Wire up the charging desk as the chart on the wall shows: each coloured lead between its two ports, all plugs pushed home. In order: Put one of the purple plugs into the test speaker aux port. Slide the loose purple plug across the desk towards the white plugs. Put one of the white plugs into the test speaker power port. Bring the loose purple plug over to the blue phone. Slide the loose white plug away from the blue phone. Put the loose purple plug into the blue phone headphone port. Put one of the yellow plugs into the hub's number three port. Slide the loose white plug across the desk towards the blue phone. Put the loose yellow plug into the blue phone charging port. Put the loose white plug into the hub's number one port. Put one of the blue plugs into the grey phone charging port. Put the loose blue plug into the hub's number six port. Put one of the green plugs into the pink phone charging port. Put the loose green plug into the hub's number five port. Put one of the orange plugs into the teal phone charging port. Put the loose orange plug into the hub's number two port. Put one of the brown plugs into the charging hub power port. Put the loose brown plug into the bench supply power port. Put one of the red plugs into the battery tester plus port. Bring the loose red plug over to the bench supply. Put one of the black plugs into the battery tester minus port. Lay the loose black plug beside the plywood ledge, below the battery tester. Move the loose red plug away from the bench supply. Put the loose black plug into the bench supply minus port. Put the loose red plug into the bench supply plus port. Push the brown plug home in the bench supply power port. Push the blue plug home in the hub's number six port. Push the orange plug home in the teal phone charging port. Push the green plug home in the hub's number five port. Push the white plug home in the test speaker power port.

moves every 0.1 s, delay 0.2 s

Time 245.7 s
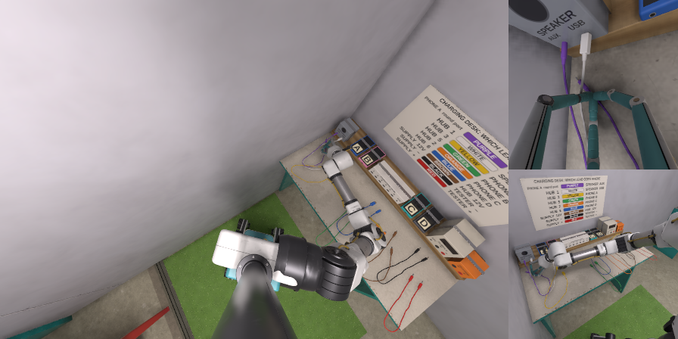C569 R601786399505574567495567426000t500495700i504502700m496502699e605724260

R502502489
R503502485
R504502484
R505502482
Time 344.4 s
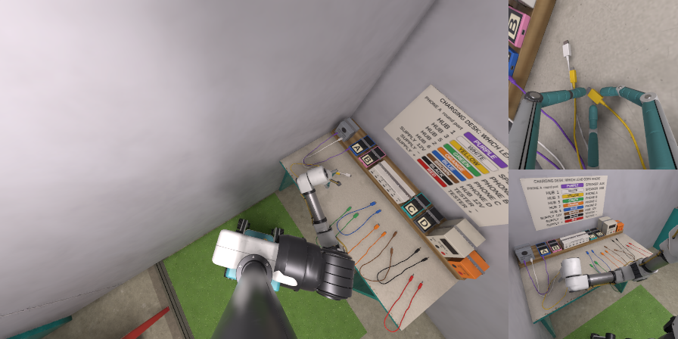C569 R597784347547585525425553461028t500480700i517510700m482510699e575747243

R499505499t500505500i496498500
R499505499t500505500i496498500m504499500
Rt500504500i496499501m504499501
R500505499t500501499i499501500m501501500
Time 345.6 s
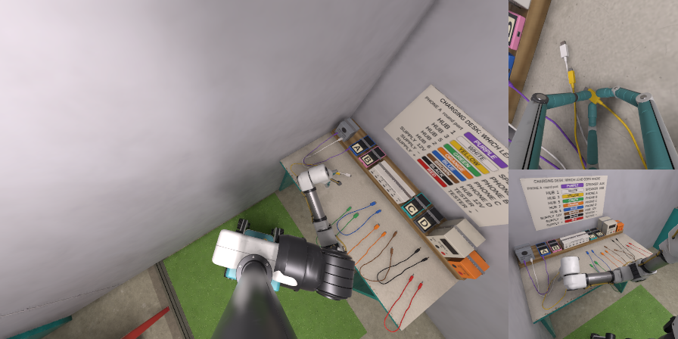C569 R597783347546585524424552462013t500490698i512505699m486506699e575747244

Re499500504
hold
hold
hold
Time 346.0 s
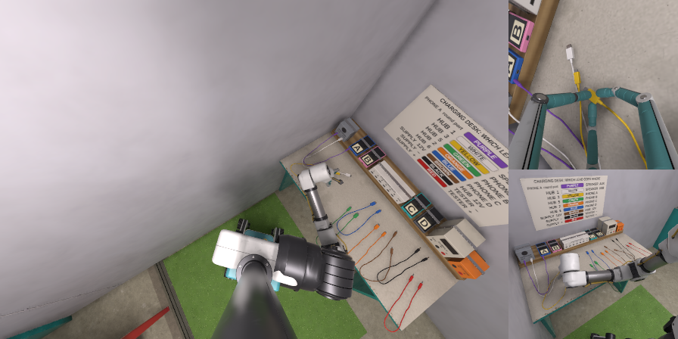C569 R597779347546585524424552462013t500490698i512505699m486506699e575747245

R499489499
R500476499
R505460498500499501500
R513453497499499502500
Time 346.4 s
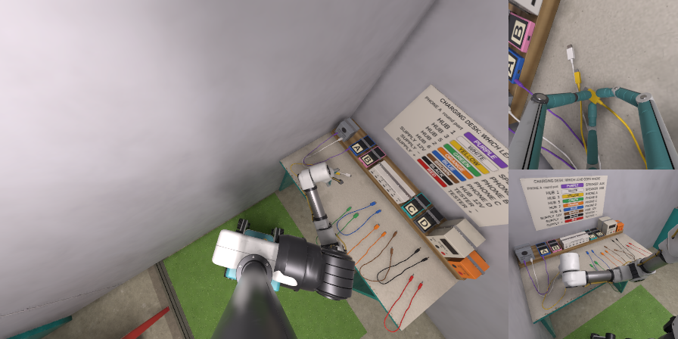C569 R597776347546585524424552462013t500490698i512505699m486506699e575746246

R530459493498499502500e520489510
R545470490498498502500e526487502
R557482487498498502500e530486492
R563487486499498503500e532485488
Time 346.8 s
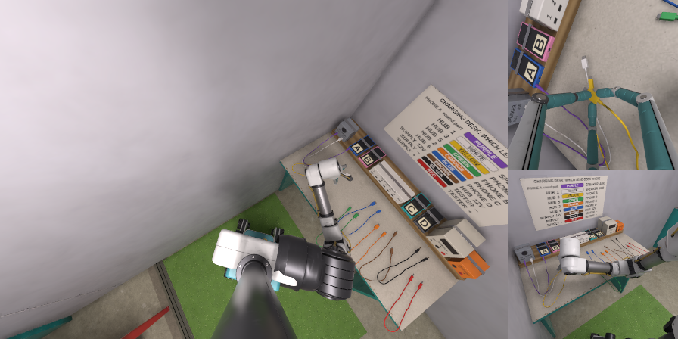C569 R605763346544587523423550460013t500490698i512505699m486506699e581744249

R564490486499498503500e532484488
R564491487498498503500e531483488
R564492487498498502500e531481490
R564491487498498502500e530480491
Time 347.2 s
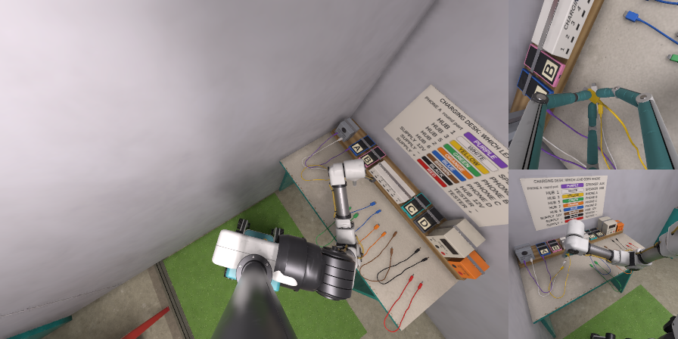C569 R626759342540589523422546457013t500490698i512505699m486506699e591739245

R564492488499498502500e529479494
R563492492499498502500e528478499
R561495501499499502500e526478508
R554499510499499502500e523478516
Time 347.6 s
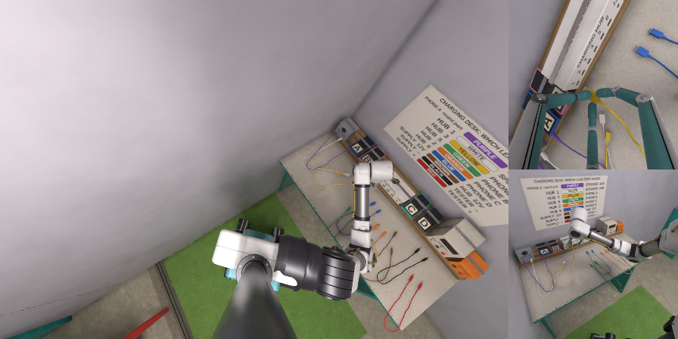C569 R647757338537590522422543454013t500490698i512505699m486506699e600732243

R534507510e514486512
R513514504t500496501i500502501m502501501e504496503
R500513499
R496509498t500494501i503504501m500502500
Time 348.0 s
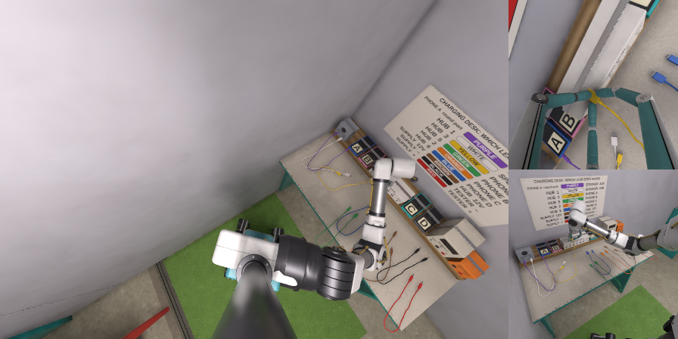C569 R661759341534592521422540453014t500489699i512506699m486507699e604727246

R496504499i502503500m500502499
R495503499t500497500i502503500
R495503497t500495500i503502500m496503500
R495502496t500495500m496502500
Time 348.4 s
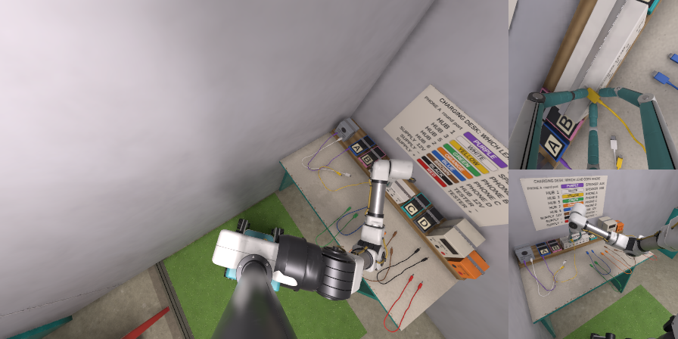C569 R660761340535591521422541453022t500483700i515510700m486509699e603728245

R495504497503499495500t500496500m497501500
R495504497506499489500
R495506497509499485500
R495506497510500484500
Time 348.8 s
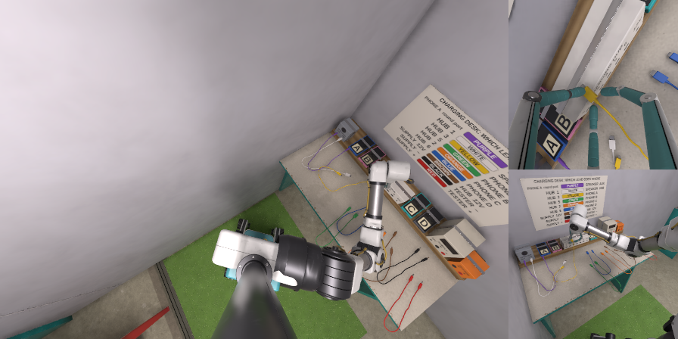C569 R659762340539589524424546454030t500477699i518511700m482511699e602730242

R496506498510500484500t500501500
R496506499510500484500
R497504499507499488500t500502500e487509481
hold
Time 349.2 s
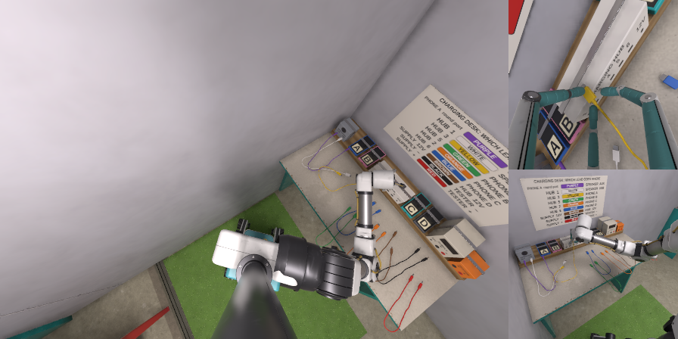C569 R659763340554577533434563460030t500478700i518511700m482510699e597734232

Rt500502500
hold
Rt500502500
hold
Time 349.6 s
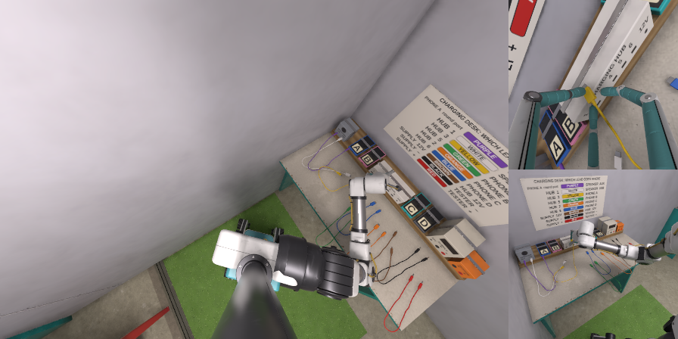C569 R659763340558573536438568461029t500479700i518511700m482510699e595736229

R498501499502501497500t500501500i495496500m504498500
R497503499505501492500
R496506498508501487500i495497499m504498500
R495507497510500484500i494497499m504497500
R495507498511500483500i495497500m504497500
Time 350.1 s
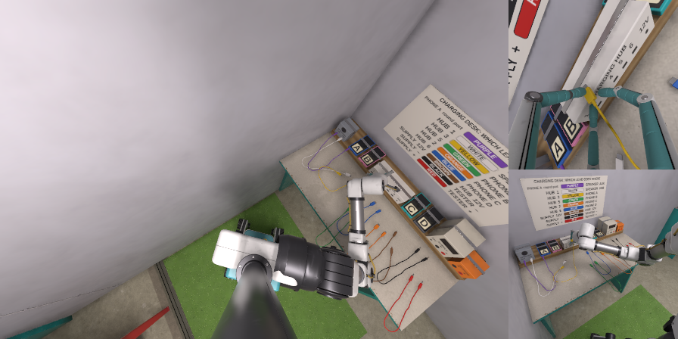C569 R659763340563567538443574465022t500479700i513507700m486509699e592737227

R495506498511500482500m504497500
R495506499509500485500i496498500m504498500
Ri495497500m504498500
Ri495497500m504498500
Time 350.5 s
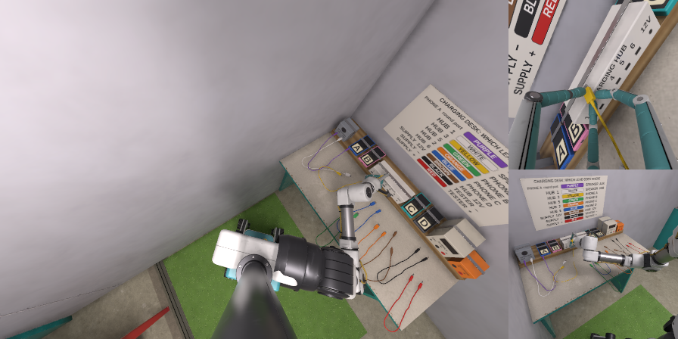C569 R659764340574549545458587475014t500479700i508504700m491505699e584741221

Ri496498500m504498500
R499500500m504498500
R499498500t500504499i496497498m503498499
R494498497501499498500t500509497i490494495m509495495
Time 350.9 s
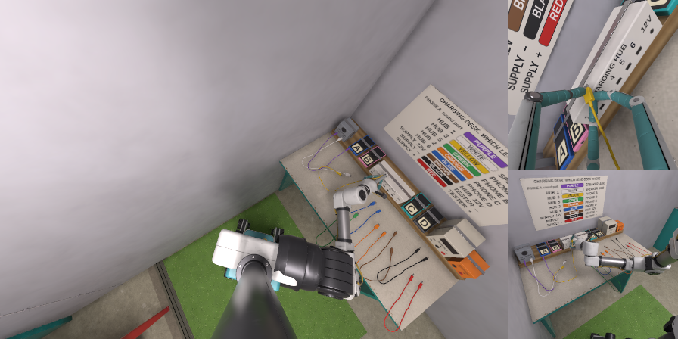C569 R659764340576546546461589477009t500479700i505503700m494503700e583742220

R486497492502499496500
R480506485504500494500i490495496m509496496e478505480
R480518480506500491500t500507498i489494495m510495496
R485529479506500490500t500508498i487494495m511495496
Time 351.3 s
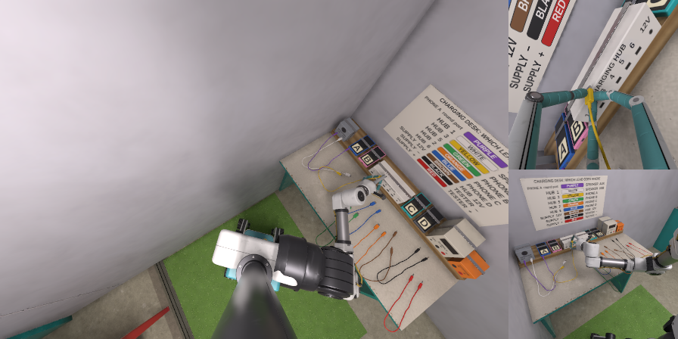C569 R656763339577542548464591478005t500483698i504501699m495502699e580742216

R492532484505500491500t500509498i486493494m513494495
R497525490t500510497i485492493m514493494
R499515495502500497500t500510497i484491493m516492494
Rt500511497i483490492m517491493
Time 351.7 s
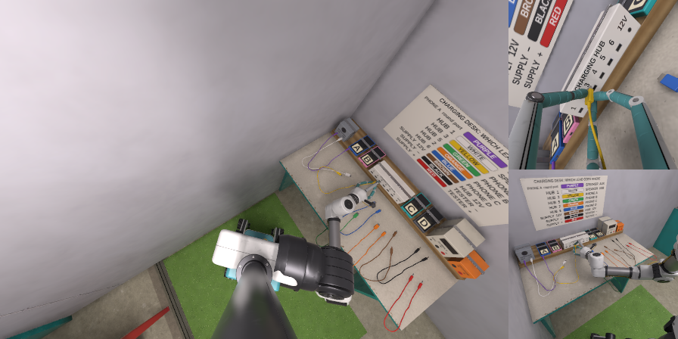C569 R653772333581532549473595484004t500484698i503501699m495502699e571745211

Rt500511496
Rt500512496i482490491
hold
R500501499500499500500t500515495i478488489m521489490
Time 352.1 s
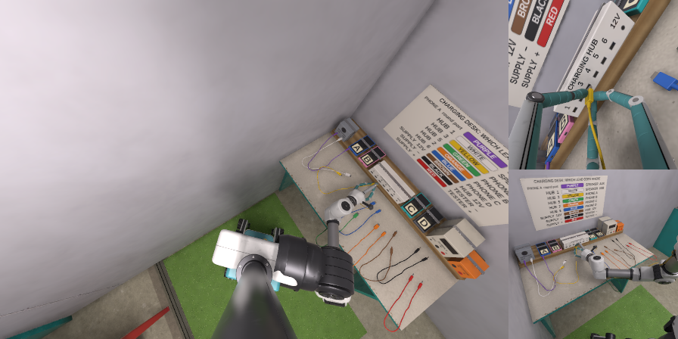C569 R653774333581531550474595484003t500484698i503501699m495501699e571745210

R502502499501493500500t500517494i476487487m523488488
R505503498502486499500t500518494i474486487m524487488
R507504497503481499500t500519493i473485485m526486486
R507505497503478499500i472484485m527486486
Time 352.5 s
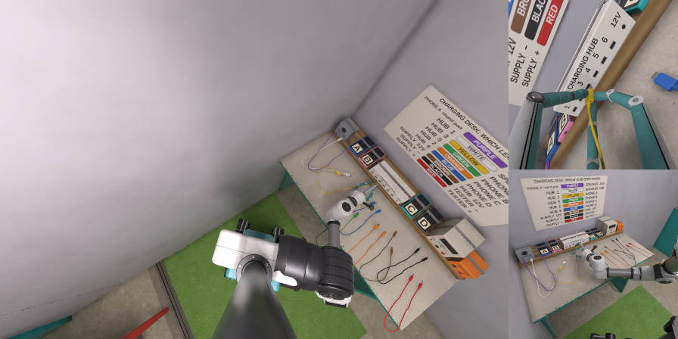C569 R654774333578530555475595484002t500485698i503501699m495501699e573743207

R508504498503478499500t500520493i471484484m528485485
R508503499503478499500t500521492i470483483m529484484e502493485
R509502501502481499500t500522491i469482482m531484483e481509501
R508505500501486500500t500523491i468482481m532483482e466520515
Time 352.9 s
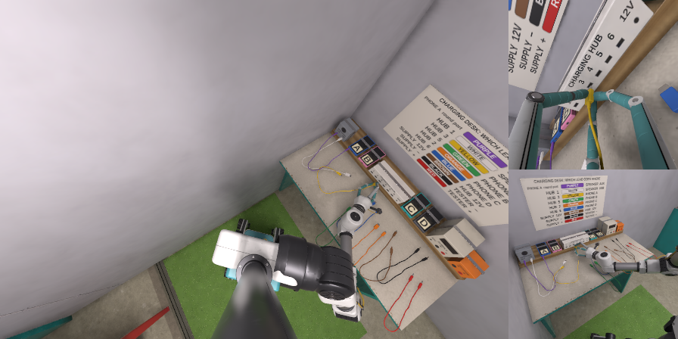C569 R656774334563526573481596482002t500485698i502501699m495501699e578737199

R505505500t500524491i467481480m533482481e470519516
Rt500525490i465480479m534482480e483511511
R499501500500498500500t500526490i464480478m535481479
Rt500526489
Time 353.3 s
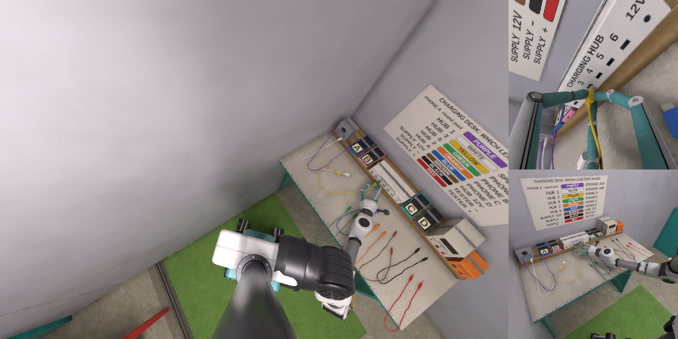C569 R657775335554526580483597480002t500486697i502501699m495501699e569743203

hold
hold
R500500501499501497500e495503506
R501501501499502495500e490506511
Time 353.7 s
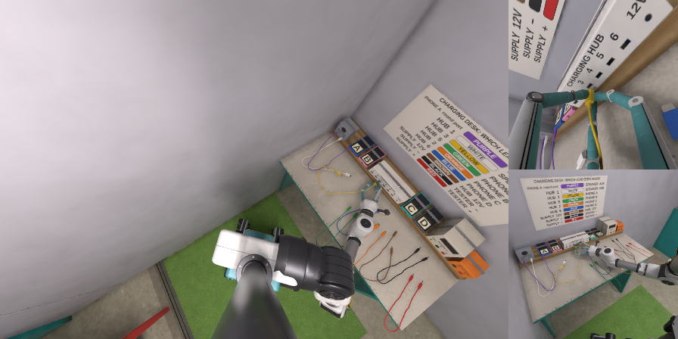C569 R657776335553526581483596480001t500486697i502502699m495502699e568743203

R502501502e491506511
R501501502e497503507
R502502501e501501504
R502502501e503500504
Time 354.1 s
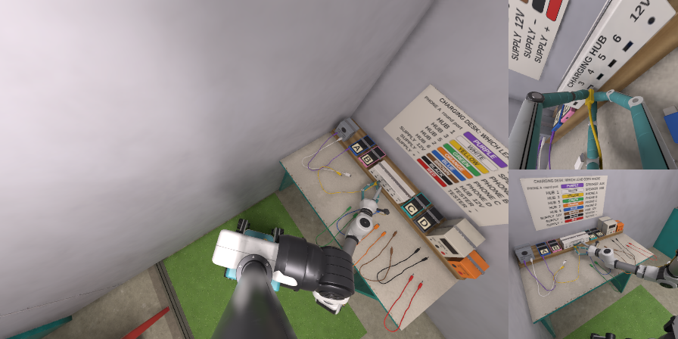C569 R658775335555525580487597479001t500486697i502502699m495502699e565745206

R503501502e505499503
R504500502e509498502
R505500503t500525490e511497501
R506500503e511497502
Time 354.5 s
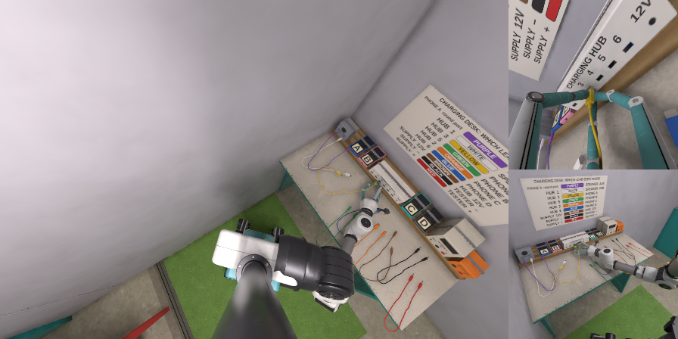C569 R659776336555525580487597479001t500486697i502502699m495502699e565746208

R506500504e511497503
R507500505e511498504
R509500505e512498504
R509500505e512498504
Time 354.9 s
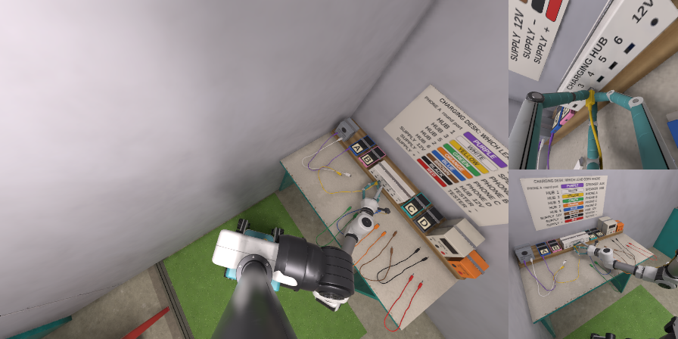C569 R661776337555525580487597479001t500487696i502502699m495502699e567746209

R510501505m536479478e512498504
R510501505e512498505
R510501505e511497504
Re510497503
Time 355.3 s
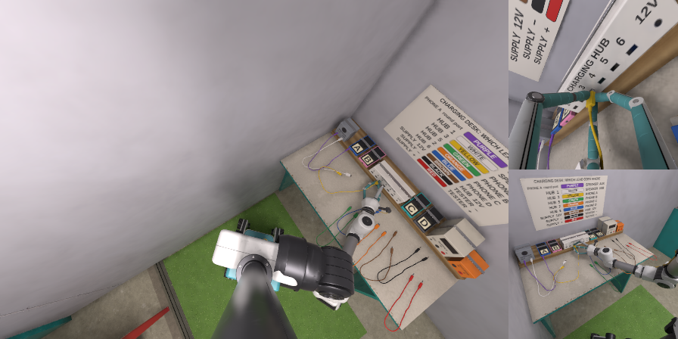C569 R662775338555525580487597479001t500488696i501503699m495503699e568746210

Re509497501
Re509498501
Re509498501
Re509498501
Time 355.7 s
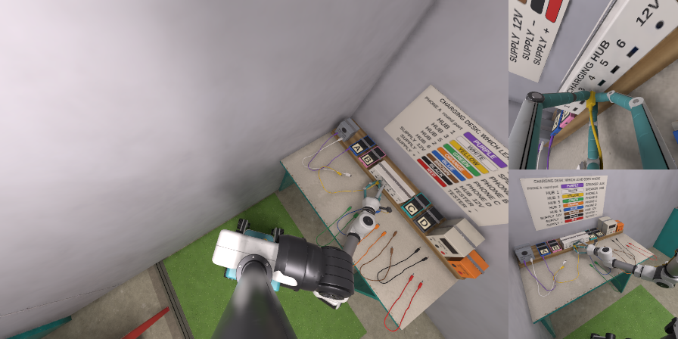C569 R663775338555525580487597479001t500489695i501503699m495503699e569746210

Re509497501
Re508497501
Re508497501
Re508498501
